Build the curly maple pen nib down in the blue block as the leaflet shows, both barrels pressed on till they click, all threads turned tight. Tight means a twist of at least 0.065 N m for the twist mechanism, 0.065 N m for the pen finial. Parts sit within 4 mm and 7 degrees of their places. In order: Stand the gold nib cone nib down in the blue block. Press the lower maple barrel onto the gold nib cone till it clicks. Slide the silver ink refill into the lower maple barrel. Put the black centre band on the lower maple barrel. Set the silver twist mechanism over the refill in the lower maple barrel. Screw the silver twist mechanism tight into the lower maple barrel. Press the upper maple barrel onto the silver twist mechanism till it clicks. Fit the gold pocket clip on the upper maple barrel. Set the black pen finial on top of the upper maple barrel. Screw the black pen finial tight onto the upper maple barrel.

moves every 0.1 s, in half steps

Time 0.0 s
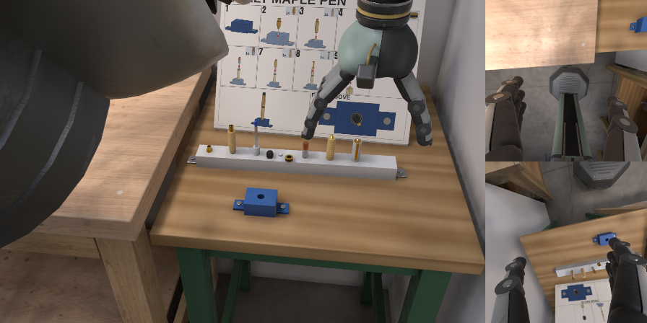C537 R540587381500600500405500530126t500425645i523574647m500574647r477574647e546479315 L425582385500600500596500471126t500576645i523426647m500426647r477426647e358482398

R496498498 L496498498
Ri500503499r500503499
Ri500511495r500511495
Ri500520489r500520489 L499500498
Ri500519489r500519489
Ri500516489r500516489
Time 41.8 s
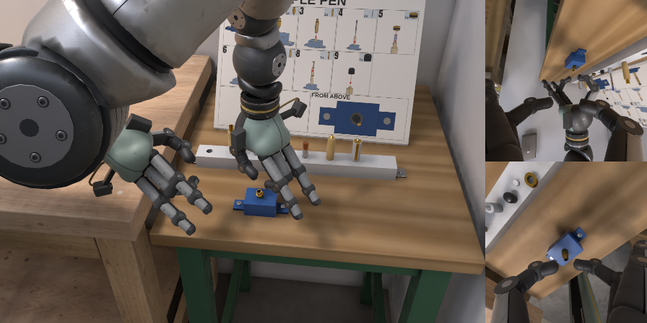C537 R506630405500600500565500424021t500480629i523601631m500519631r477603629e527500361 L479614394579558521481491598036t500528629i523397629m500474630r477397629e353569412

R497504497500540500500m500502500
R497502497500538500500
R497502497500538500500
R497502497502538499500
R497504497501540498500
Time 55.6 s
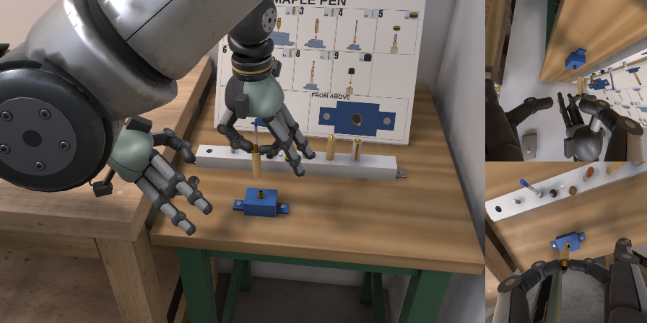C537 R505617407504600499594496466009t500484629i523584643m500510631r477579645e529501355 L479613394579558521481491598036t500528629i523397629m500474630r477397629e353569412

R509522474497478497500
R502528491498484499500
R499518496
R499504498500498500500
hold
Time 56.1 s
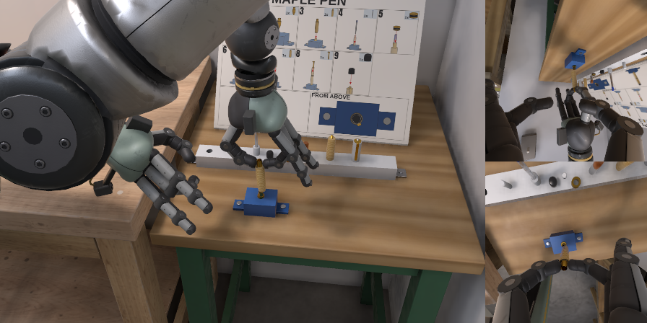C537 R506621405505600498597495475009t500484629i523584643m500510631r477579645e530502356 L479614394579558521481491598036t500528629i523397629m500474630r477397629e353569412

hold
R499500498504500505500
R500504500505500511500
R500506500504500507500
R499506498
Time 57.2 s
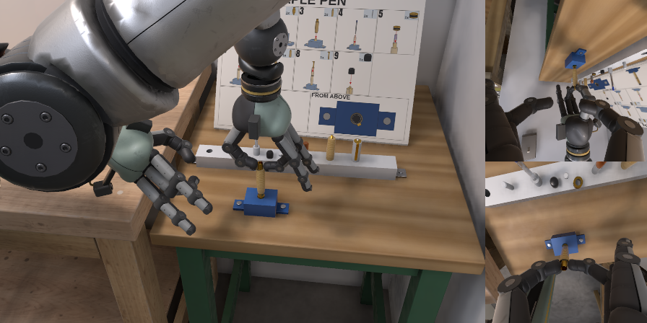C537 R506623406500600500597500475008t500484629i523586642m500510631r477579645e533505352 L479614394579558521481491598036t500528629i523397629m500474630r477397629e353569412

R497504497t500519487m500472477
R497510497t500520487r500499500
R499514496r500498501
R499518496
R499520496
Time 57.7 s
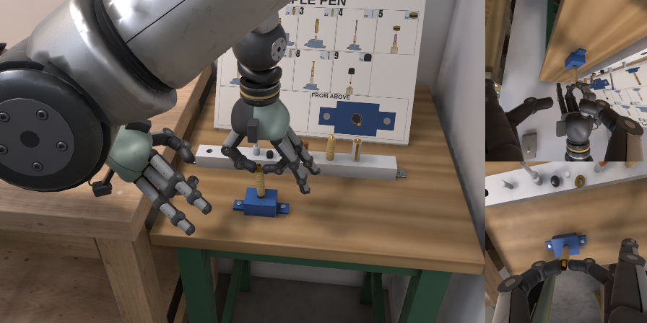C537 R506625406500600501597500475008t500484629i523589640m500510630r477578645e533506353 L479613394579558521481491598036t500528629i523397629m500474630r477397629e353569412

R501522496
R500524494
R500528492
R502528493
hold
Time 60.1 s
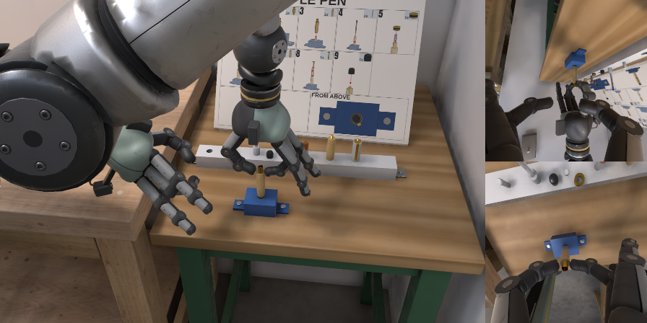C537 R506625405500600500597500475017t500480629i523590640m500514631r477580644e533507353 L479614394579558521481491598036t500528629i523397629m500474630r477397629e353569412

Rt500498500r500514492
Ri500506495m500502500r500513491
Rr500511491
R498494499t500501500i500504497r500509493
R498474499500508500500i500505496
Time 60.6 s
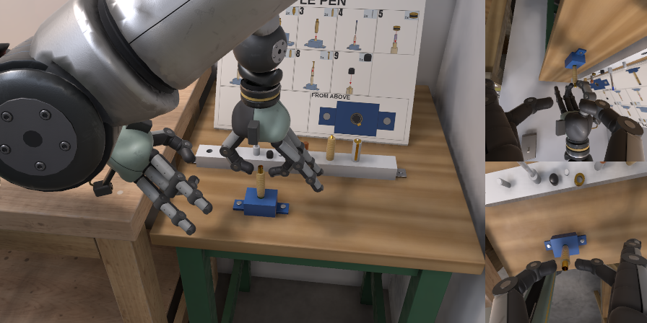C537 R506625405500600500597500475025t500478629i523593637m500520631r477600631e533506353 L479614394579558521481491598036t500528629i523397629m500474630r477397629e353569412

R499452502500518500500i500510491
R497446526500526500500i500508493
R495452554500532500500
R495464579500536500500i500503498
R497476593499536498500i500504497
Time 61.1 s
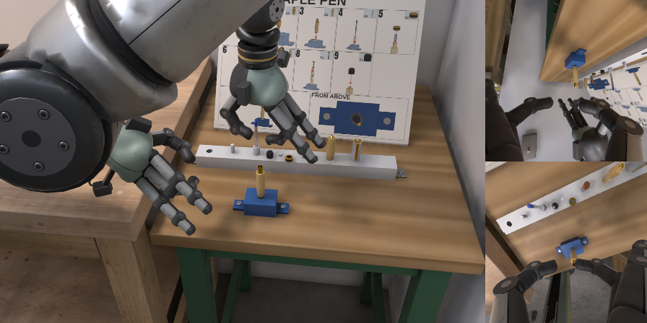C537 R505613416500600500587500451024t500478629i523601631m500520631r477602629e529502357 L479613394579558521481491598036t500528629i523397629m500474630r477397629e353569412

R494484592500534500500i500502498
R493492581500530500500 L502500499
R496504557502524499500i500501499 L519504507500506494500
R497514539502516499500 L539510518501512489500
R498510520502508499500i500503497 L555516529504516484500
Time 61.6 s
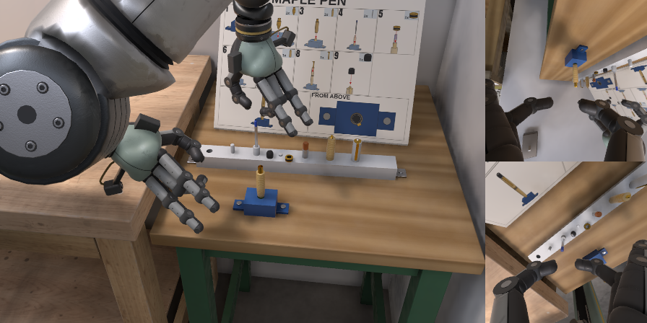C537 R504613436501600500572499431024t500478629i523601631m500520631r477602629e522502373 L484615396582555517485492598036t500528629i523397629m500474630r477397629e353571412

L567520534502520480500
R499498498 L569522535502520479500
L564522533502518480500e535524485
L552522526504516484500
L535526519503512489500
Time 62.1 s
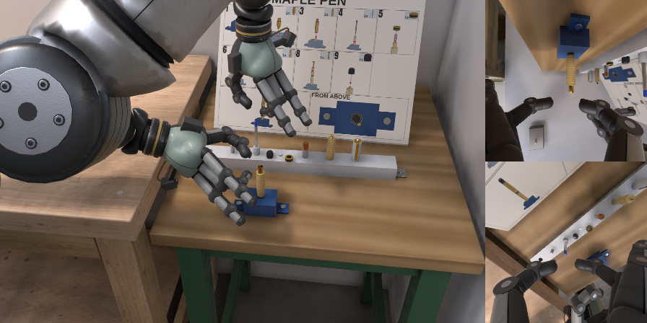C537 R505614437501600500571500430024t500478629i523601631m500520631r477602629e522502374 L502621405591540503500491600036t500528629i523397629m500474630r477397629e361578408

L522532510
L511532501
L506534498499500498500
L506532498
L504518499
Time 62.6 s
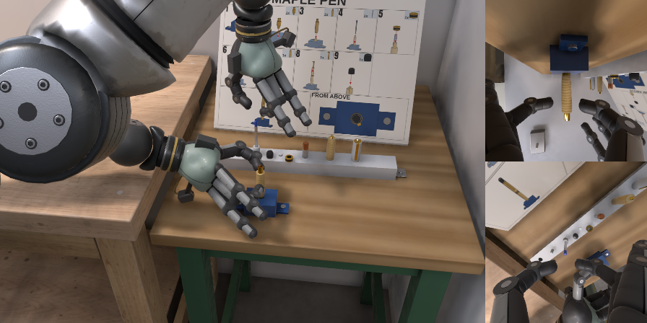C537 R504614437501600500572500430024t500478629i523601631m500520631r477602629e522502374 L506631407593538501503491600036t500528629i523397629m500474630r477397629e365584405

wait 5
L498498499
hold
L498496499
hold
L498498499
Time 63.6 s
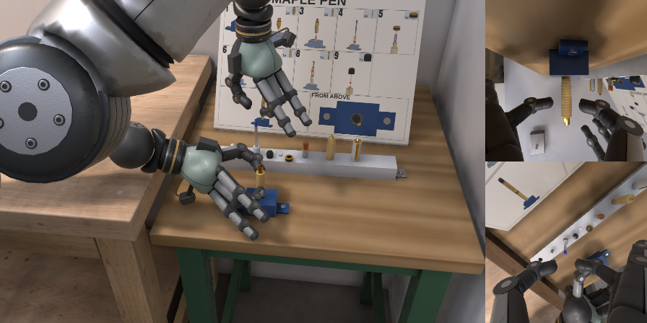C537 R504614437501600500572500430024t500478629i523601631m500520631r477602629e522502374 L506631407593538501503491600036t500528629i523397629m500474630r477397629e365585404

R498500499
R498516499
R500532500
R500538500
R499534498
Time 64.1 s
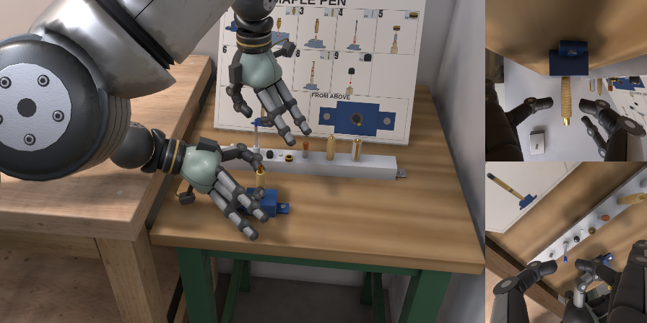C537 R505620438501600500572499430024t500478629i523601631m500520631r477602629e522505377 L506632407593538501503491600036t500528629i523397629m500474630r477397629e365585404

R499520498
R497504497
hold
hold
Rt500502500i500502498m500498500
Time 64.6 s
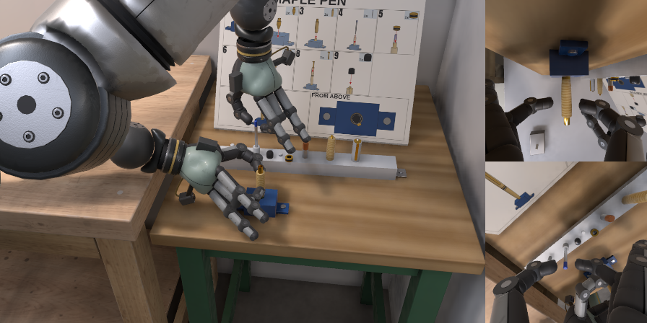C537 R504622437501600500572500430024t500478629i523601631m500520631r477602629e522506378 L506632407593538501503491600036t500528629i523397629m500474630r477397629e365585404

Rt500505500m500495500
Rm500495500
Rt500504500m500494500
Rt500503500m500494500
Rt500503500m500494500
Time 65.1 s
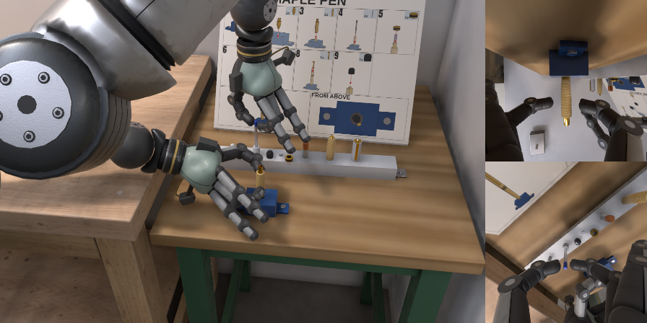C537 R505623437501600500572500430011t500483629i523600631m500512631r477602629e522506378 L506632407593538501503491600036t500528629i523397629m500474630r477397629e365585404

Rt500504500m500494500
Rt500504499m500494499
Rt500504499m500494499
Rt500500499m500499499
Rt500501499i500502498m500497498
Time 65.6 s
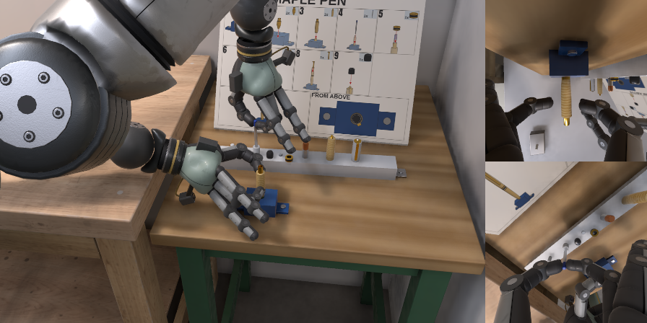C537 R505623437501600500572500430003t500486629i523600632m500507631r477602629e522506378 L506632407593538501503491600036t500528629i523397629m500474630r477397629e365585404

Rt500503498i500498502m500495497r500496504
R499494498t500503498i500496504r500493506
R498480499t500504498i500495504r500493506
R498464499i500495504m500495498r500494505
R497458497i500495503r500495503
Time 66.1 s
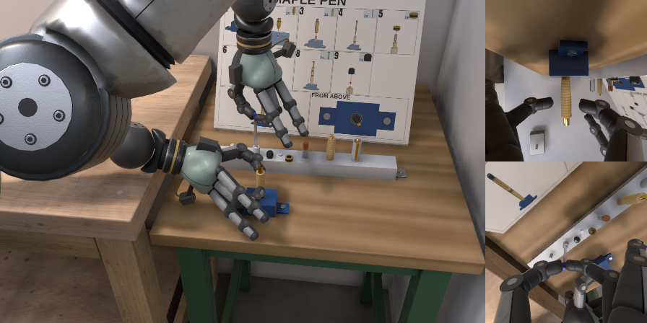C537 R505618438501600500572500430002t500487629i523594636m500506630r477594636e522504376 L506632407593538501503491600036t500528629i523397629m500474630r477397629e365585404

R497454497r500497502
R497450497500494500500i500497502m500495497r500498502
R498446494500486500500i500494503r500495503
R498448473499476498500r500497502
R500448450499468496500i500495503r500501500
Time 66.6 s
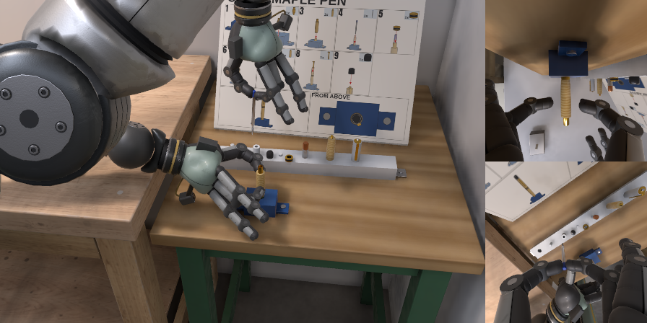C537 R505604434502600500580499441002t500487629i523585641m500506631r477586642e521498369 L506632407593538501503491600036t500528629i523397629m500474630r477397629e365585404

R501456427501466496500i500496502
R501466414501466496500
R499470408498466494500t500503499r500500499
R499472413498466494500r500497502
R499480427499470496500r500495503
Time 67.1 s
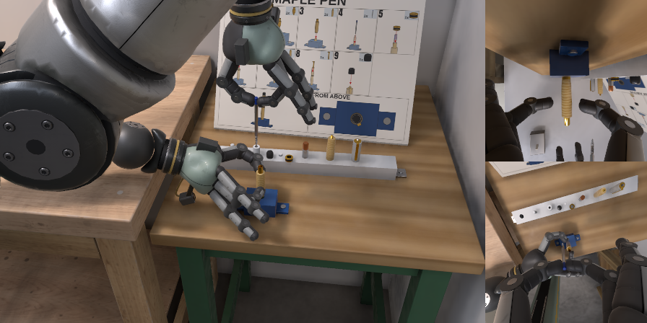C537 R505596411506600502595495469002t500487629i523582643m500506631r477589640e524492347 L506632407593538501503491600036t500528629i523397629m500474630r477397629e365585404

R499492442499474496500
R500510465499478496500
R498524486498484499500
R497518497r500498501
R498506499
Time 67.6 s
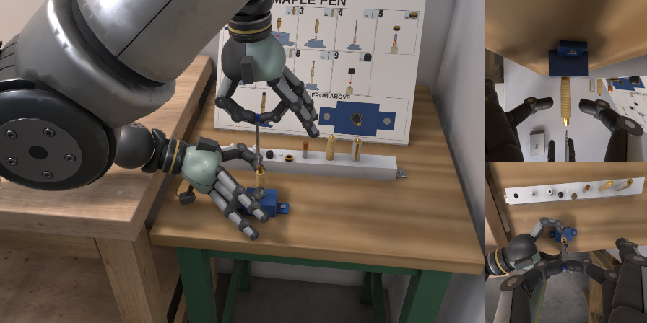C537 R505599405507600502598493483002t500487629i523582643m500506631r477585642e526493342 L506632407593538501503491600036t500528629i523397629m500474630r477397629e365585404

R498498499502500499500
hold
hold
R501496498498500499500r500498501
R504496499495500497500
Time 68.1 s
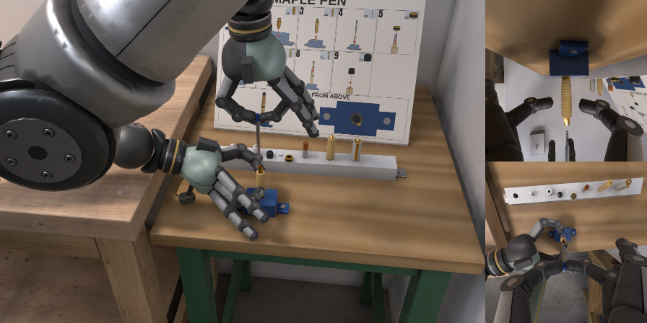C537 R506599405508600501598493484002t500487629i523582643m500506631r477583643e526493342 L506632407593538501503491600036t500528629i523397629m500474630r477397629e365585404

hold
R499498498
hold
R499498498500500500500
Lt500498500m500502500
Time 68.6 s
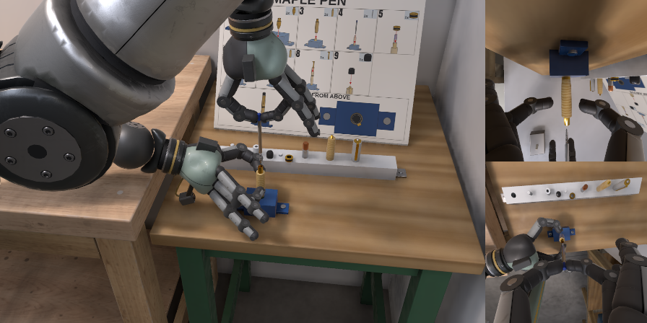C537 R506599405508600500598492484002t500487629i523582643m500506631r477582643e525493343 L506632407593538501503491600036t500528629i523397629m500474630r477397629e365585404

R499504496502500499500 L498502499t500495500m500505500
R499510496504500499500 L498504499501500502500
R499514496 Lt500496500m500505500
R499516496 Lt500497500m500505500
R497526497 Lm500505500
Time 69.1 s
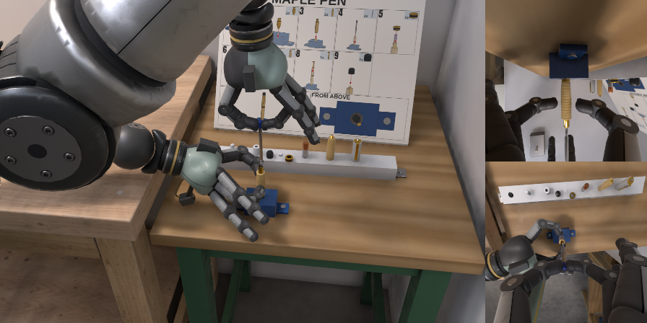C537 R507603405509600502598492484002t500487629i523582643m500506631r477582643e527494344 L506632407592538501503491600024t500522629i523397629m500481630r477397629e365585404

R498534499 Lt500497500m500505500
R498538499 Lt500496499m500505500
R498540499 Lm500505500
R499540496 Lt500496500m500505500
R499538496 Lt500496500m500505500
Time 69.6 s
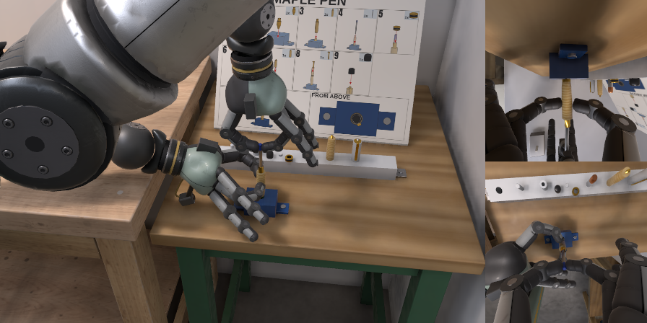C537 R507614405509600502598492484001t500487629i523582643m500506631r477582643e530500350 L506632407592538501503491600013t500518629i523397629m500488631r477397629e365585404

R497536497 Lt500496500m500499500
R498532499 Lt500496500m500499500
R498518499 Lt500497498i500502501m500508496r500502501
L498498499t500491494i500506505m500520488r500506505
Lt500486489i500506505m500528479r500506505
